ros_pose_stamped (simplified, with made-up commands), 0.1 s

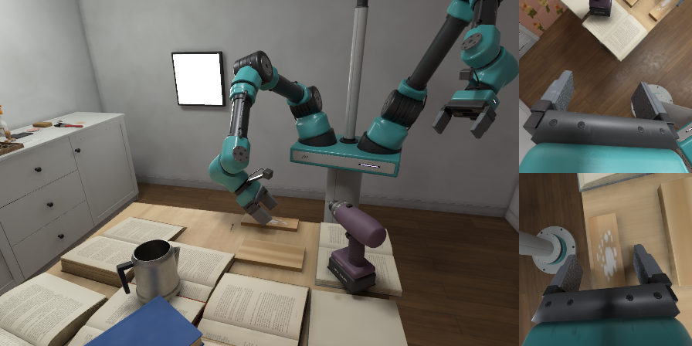R 700 -107 82, -14 69 -71, 98 20 0, 82. L 522 355 343, 57 -36 -74, -66 -74 -15, 94. Camera 1442 225 572, -82 -40 -40, -43 90 -2
right_pose: {position: {x: 0.6997, y: -0.1067, z: 0.0817}, orientation: {x: -0.585, y: -0.715, z: -0.244, w: 0.294}}
right_gripper: {position: 0.0820}
left_pose: {position: {x: 0.5225, y: 0.3550, z: 0.3429}, orientation: {x: 0.862, y: -0.357, z: 0.354, w: 0.061}}
left_gripper: {position: 0.0940}

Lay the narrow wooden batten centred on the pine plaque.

right_pose: {position: {x: 0.6989, y: -0.1014, z: 0.0697}, orientation: {x: -0.582, y: -0.718, z: -0.242, w: 0.295}}
